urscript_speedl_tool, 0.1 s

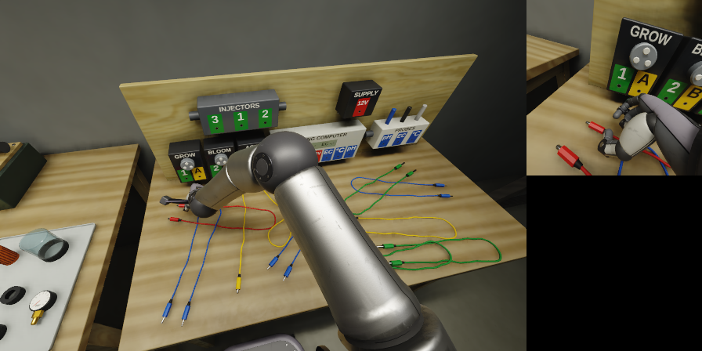R -247 570 398, -56 83 3, 6 0 100, 13, tips 14 22 90, 14 58 92, 6 36 62, -9 33 55. Base. Head -12 48. Camera 602, 0 74 67, 100 0 0

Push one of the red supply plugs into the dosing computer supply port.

speedl(in_tool([-0.017, 0.005, 0.065, 0.00, 0.00, 0.00]), a=5)
rq_move(215)
set_thumb([0.000, 0.000, 0.000])
set_index([0.000, 0.000, 0.000])
set_middle([0.000, 0.000, 0.000])
set_ring([0.000, 0.000, 0.000])
set_base([0.000, 0.000, 0.00])
set_head([0.00, 0.00])
